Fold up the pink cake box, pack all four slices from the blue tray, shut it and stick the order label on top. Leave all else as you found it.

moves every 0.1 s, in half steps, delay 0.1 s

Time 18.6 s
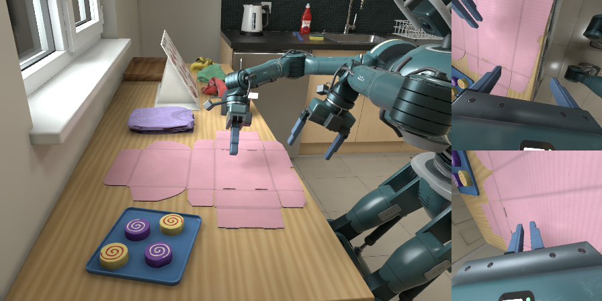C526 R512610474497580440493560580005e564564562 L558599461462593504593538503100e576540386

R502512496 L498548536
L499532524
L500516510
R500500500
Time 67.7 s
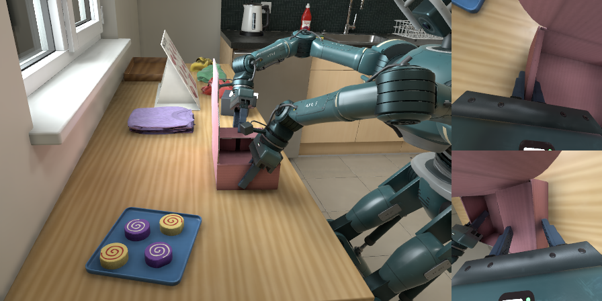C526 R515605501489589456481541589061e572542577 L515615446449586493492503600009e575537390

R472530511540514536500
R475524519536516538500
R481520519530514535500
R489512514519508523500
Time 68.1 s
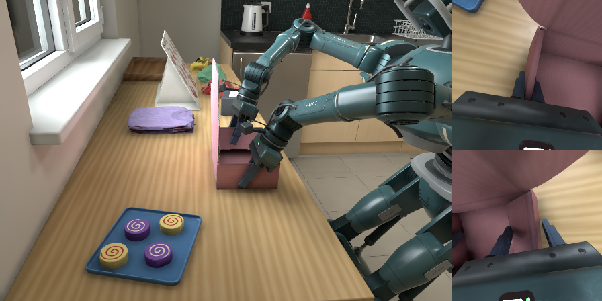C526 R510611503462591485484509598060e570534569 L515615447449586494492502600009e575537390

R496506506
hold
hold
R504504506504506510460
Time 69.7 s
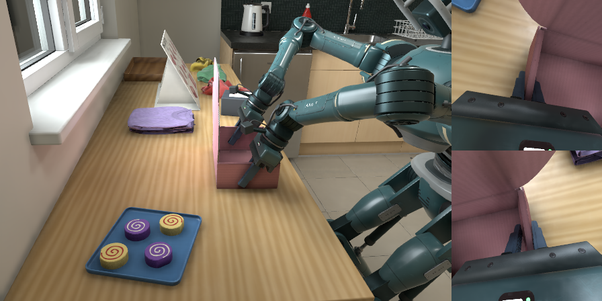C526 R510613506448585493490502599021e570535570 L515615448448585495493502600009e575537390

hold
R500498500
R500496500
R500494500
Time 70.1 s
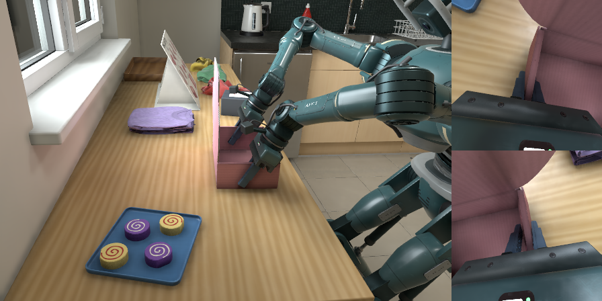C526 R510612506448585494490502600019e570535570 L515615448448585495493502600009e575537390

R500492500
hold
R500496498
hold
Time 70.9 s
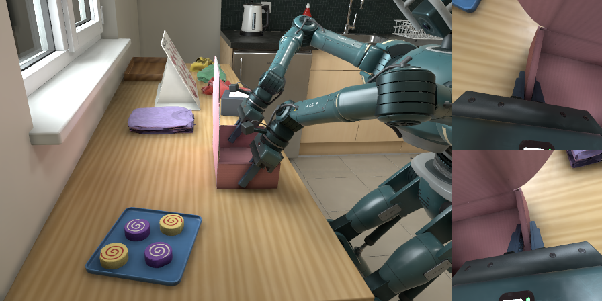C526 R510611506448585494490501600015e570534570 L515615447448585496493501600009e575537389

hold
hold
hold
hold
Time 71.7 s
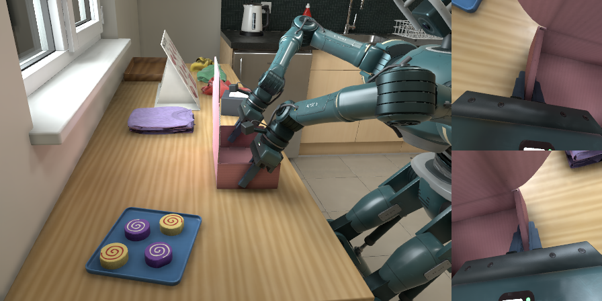C526 R510612507448585496491499600009e570534570 L515615447448585495493501600009e575537389

R502510492
R502516492
R500518492
R500522494
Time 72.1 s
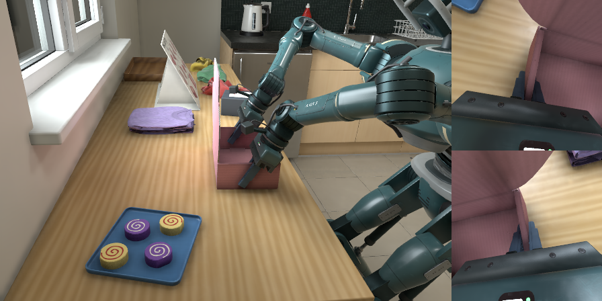C526 R510613506447585495491500600010e570535570 L515615447449586494493503600009e575537390

R502530494500498500500
R502536494
R502542494500498496504
R502538494
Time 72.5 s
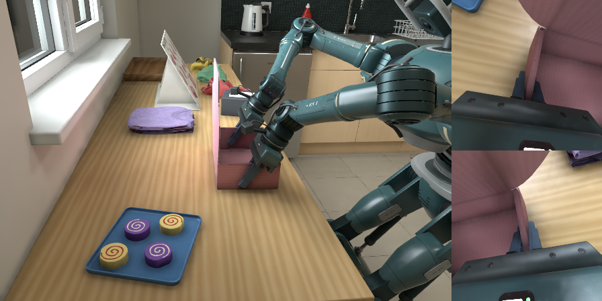C526 R510615506446584496491499600010e569536570 L515615447448585494493503600009e575537390

R502536494
R502538494
R502538494
hold
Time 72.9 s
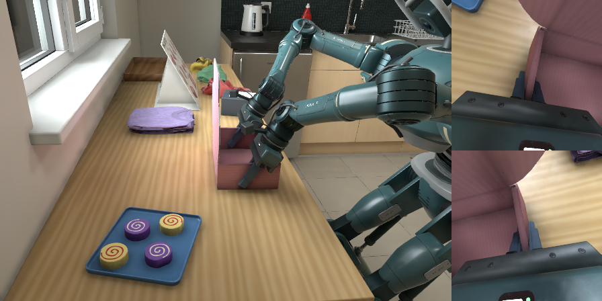C526 R510616506447585496491500600010e569537569 L515615447448585494493503600009e575537390

hold
R500538494
hold
hold
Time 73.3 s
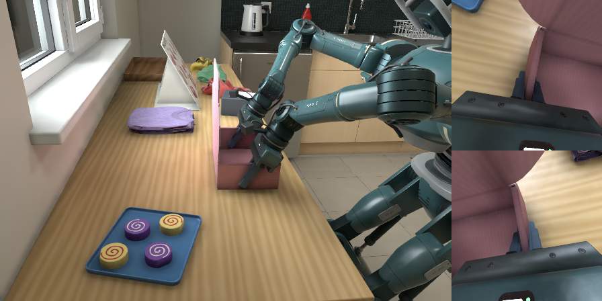C526 R510616506447585496491500600010e569537569 L515615447448585494492503600009e575537390

R500520494500496500540 L496502502500500504540
R500504494 L496500502500500504540
R500500494 L498500502500500502537
R498496498 L500494500
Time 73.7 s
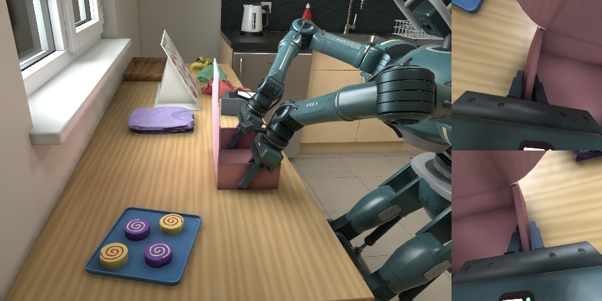C526 R510616506449586495489500599024e569536569 L515615447448585494493503600027e575537390

R500476500500502504500 L504458500500500500500
R504450504500504502500 L512418499500498494500
R514430505500502494500 L526402499503498480500
R520424505501502484500 L534408499507498470500e525456487
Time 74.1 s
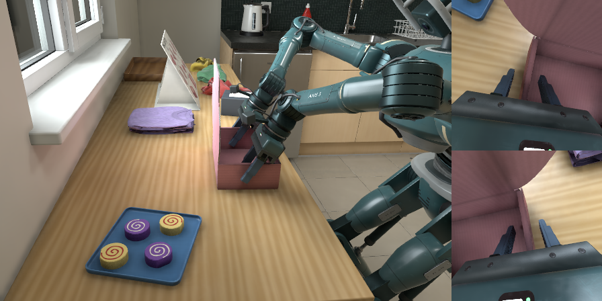C526 R511610506448585495491500600050e571534570 L516606447450586494492503600050e577532388

R522430505501502478500 L531440487507500476500
R524440505501502476500 L527472471503502488500
R521464513501500482500 L536482446500502490500
R519482529500500490500 L549476424501502488500
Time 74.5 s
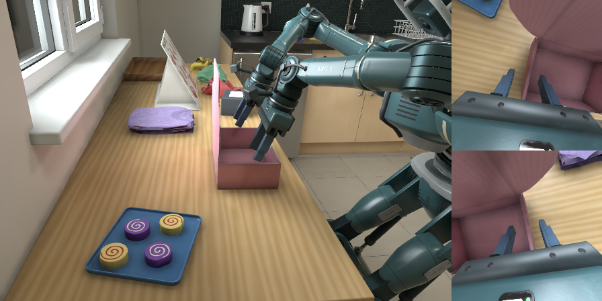C526 R516594507462592497492500600050e575526573 L524592443465593497492500600050e585526380

R528486555500502494500e532492543 L556472414501504488500e565500429
R539482578500502492500e547494562 L554472416501504488500e567502435
R546480592500504490500e559502573 L543478436500504490500
R550480596501504488500 L528488459498502492500
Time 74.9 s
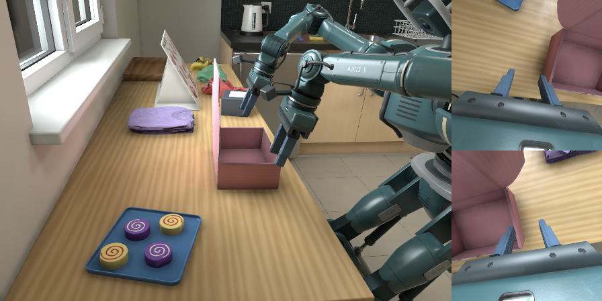C526 R522591519466594497492500600050e581525582 L535586427472596499495500600050e596527368

R548480596503504488500 L513494479
R542482588502504490500
R533486564500502492500
R520492541500502494500
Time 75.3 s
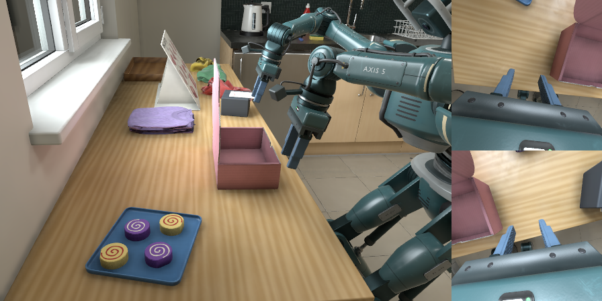C526 R532586538473596498495500600050e595528597 L538584421475597498495500600050e600528364

R509496520
hold
hold
hold
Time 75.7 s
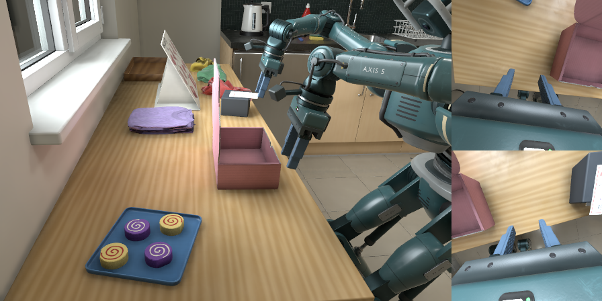C526 R535585544476597499496500600050e599530600 L538584421475597498495501600050e600528364

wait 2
R500500500
L502500500
hold
L500498500
hold
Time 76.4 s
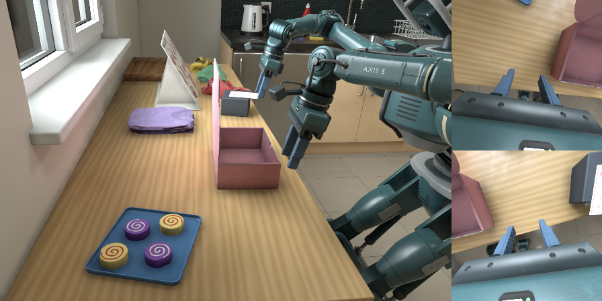C526 R535585544476597499496500600050e599530600 L539584421475597498495501600050e600528364

B501500499
B505500490
R500500500 B512500473
B520500456
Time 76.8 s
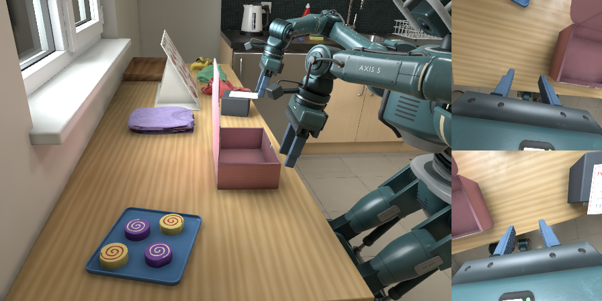C526 R535584546476597499498500600050e600530600 L536584423475597499498501600050e598528365

B525499444
B527499440
R500500500 B525499444
B520500456
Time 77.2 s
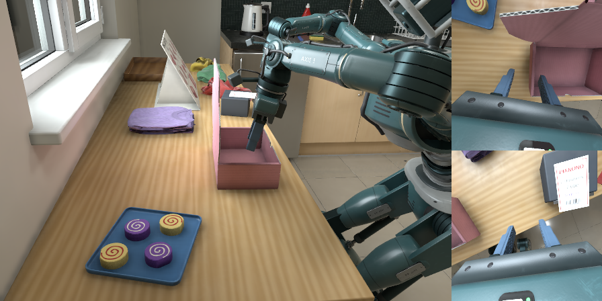C526 R537585568476597504517500599050e612530609 L515584447476597503516501599050e563528378

B513500473
B505500490
hold
hold
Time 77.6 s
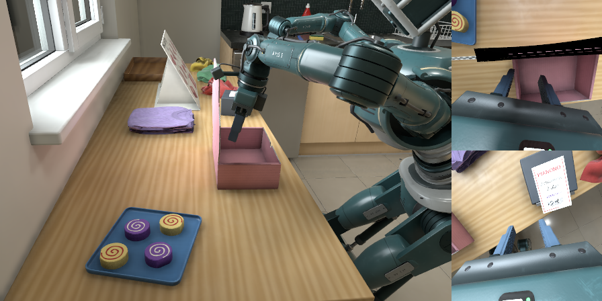C526 R538584573476597505522500598050e615530611 L510584453476597504521501598050e555528383

hold
hold
hold
L504502481500498502516
L509502455501494504500
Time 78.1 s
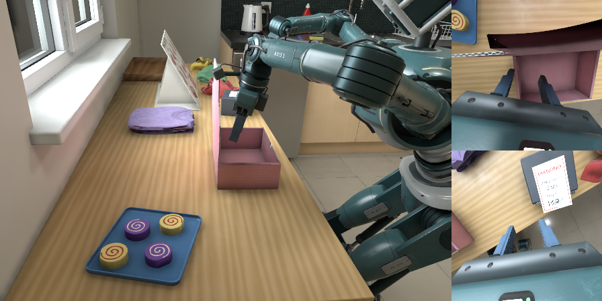C526 R538584573476597505522500598050e615530611 L510584453476597505521501598050e556528381

L514504421499488506500
L518506396500484510500
L515508382500482510500
L505508382500482510500
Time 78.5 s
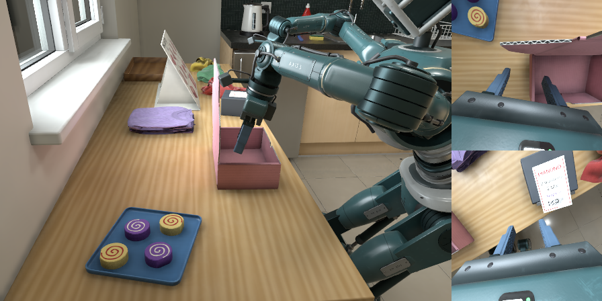C526 R538584573476597505522500598050e615530611 L514585434469595503512501599066e570538365

L471510396500486508500e558544457
L437510409499488506500e527522482
L409512420499490506500e498504500
L394514425499490506500
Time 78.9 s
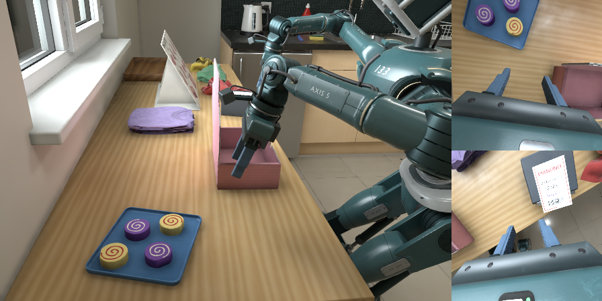C526 R538584573476597505522500598050e615530611 L508587415464593500502501600066e578544359

L386512429499490506500
L384512429499490506500
L384512429499492506500
L385512431499492506500
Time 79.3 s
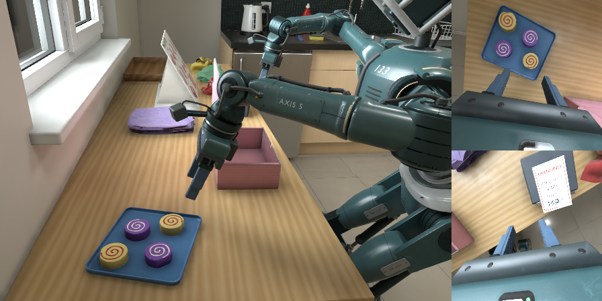C526 R538584573476597505522500598050e615530611 L484590399461592498495500600066e571542363

L389516434499492506500
L396524437499492506500e435502557
L420546452499494506500
L447564471499496506500
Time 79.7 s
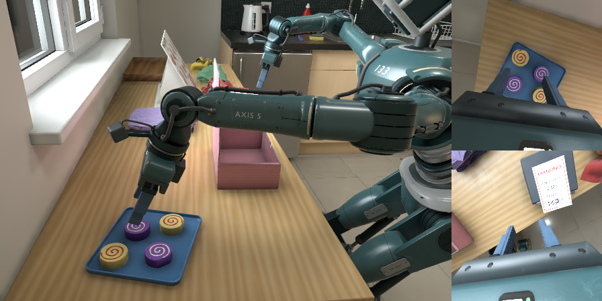C526 R538584573476597505522500598050e615530611 L459595382458591495488500599066e555543376

L472564486
L489550498
L497528505
hold
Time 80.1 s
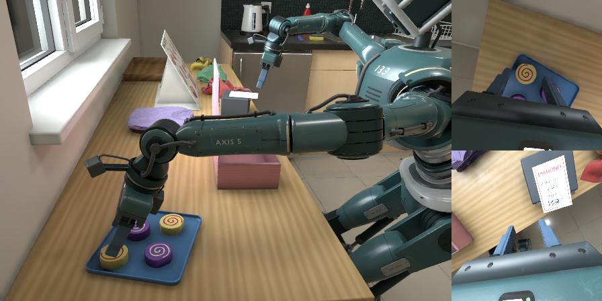C526 R538584573476597505522500598050e615530611 L454606379457590495487500599066e552548378

hold
L500500500
L500502500
L496508499
L491518498
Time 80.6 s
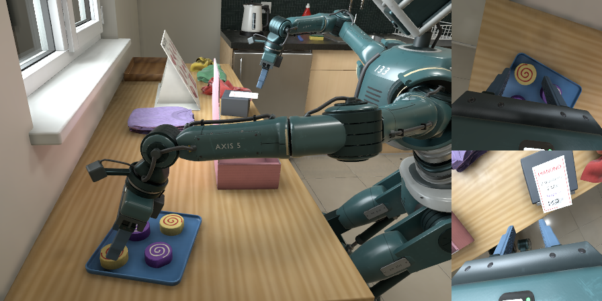C526 R538584573476597505522500598050e615530611 L454608380456590495487500599066e552548378

L491528498
L493532495500498500500
L496528499
L500522500
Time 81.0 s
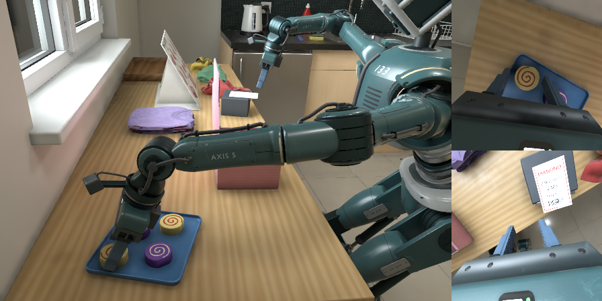C526 R538584573476597505522500598050e615530611 L452614379456590494487500599066e550552381

L500514500
hold
hold
L502510500502500498496
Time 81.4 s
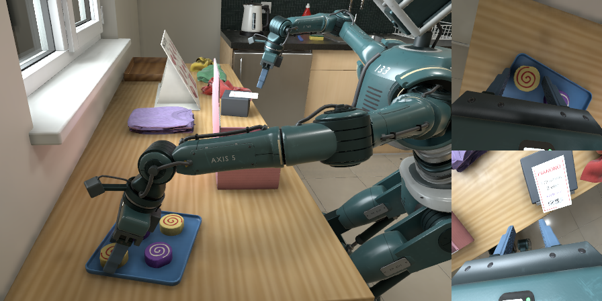C526 R538584573476597505522500598050e615530611 L452615379456590494487500599066e550552381

hold
hold
L500510500502500500496
hold
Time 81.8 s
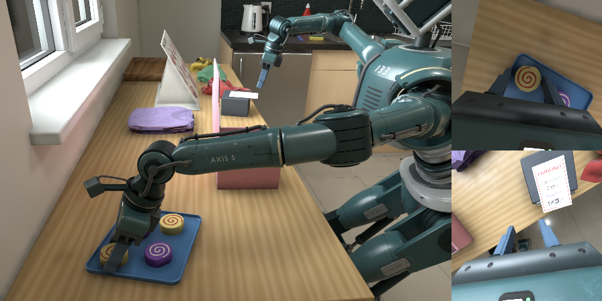C526 R538584573476597505522500598050e615530611 L452615379456590493487501599059e550552381

L500510502502500500496
hold
L500510502502500498496
hold
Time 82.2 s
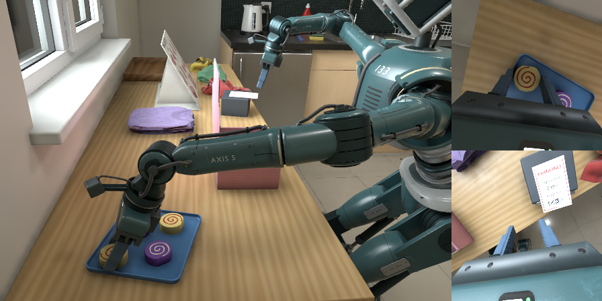C526 R538584573476597505522500598050e615530611 L452615379456590493487501599052e550552381

L500510502504502499496
hold
L502510502502500500500
L500510502502500500496
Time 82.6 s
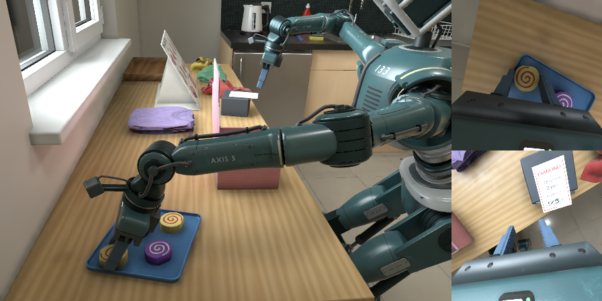C526 R538584573476597505522500598050e615530611 L452615379456590494487501599050e550552381

hold
L501510504502500498496
hold
L501506504504500499496
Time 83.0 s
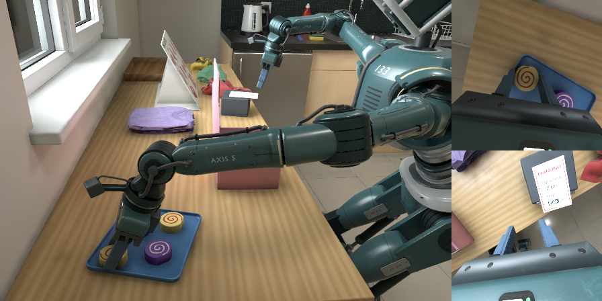C526 R538584573476597505522500598050e615530611 L452615379456590493487501599047e550552381

L502488502504500499500e502490498
L500468502502500498496e502480502
L500450502e502478500
L500448500500500500496e507480496
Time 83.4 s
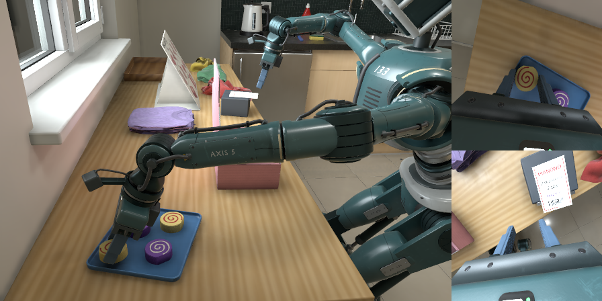C526 R538584573476597505522500598050e615530611 L452610379457590494487500599045e550550381

L500452498e504478499
L502452502500500500496
L515436511
L532422524
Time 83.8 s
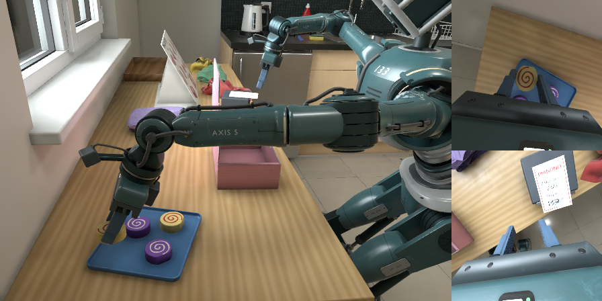C526 R538584573476597505522500598050e615530611 L453597380456590494487500599043e552544379

L558428543500502500500
L580444558
L593452568
L597454571502502498500e557490459
